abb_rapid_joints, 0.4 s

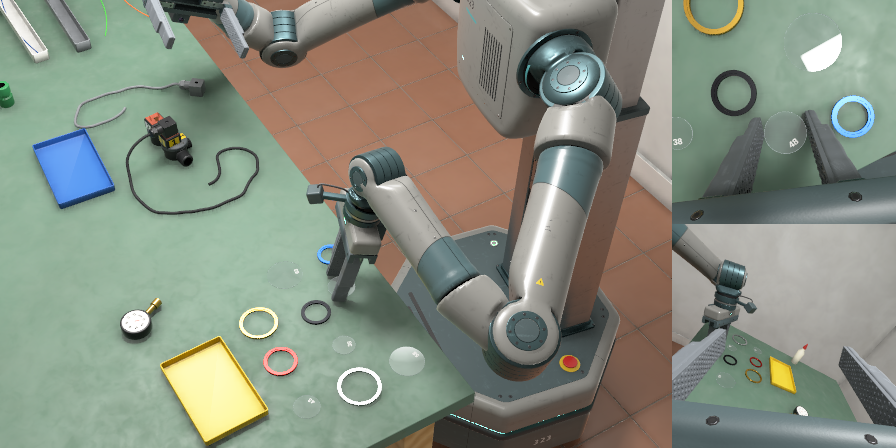R joints 49 22 -5 97 -70 87 -61, 608 -107 1126, -4 100 -7, 91 6 42, 128. L joints 57 52 -57 135 -114 101 63, 496 243 835, 25 -5 -97, -18 -98 0, 47. Torso joints 613. Camera 839 1276 2124, -22 -65 -72, -94 33 -1
T_ROB_R: MoveAbsJ [49.2,21.7,-4.8,97.4,-69.6,87.3,-60.7], vmax, fine, tool0;
T_ROB_R: g_MoveTo 128.0;
T_ROB_L: MoveAbsJ [57.3,51.9,-57.2,135.5,-113.9,101.4,62.6], vmax, fine, tool0;
T_ROB_L: g_MoveTo 47.2;
Set_torso [613.1];

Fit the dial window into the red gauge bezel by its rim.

T_ROB_L: MoveAbsJ [57.4,51.8,-57.2,135.3,-113.8,101.4,62.5], vmax, fine, tool0;
T_ROB_L: g_MoveTo 44.1;
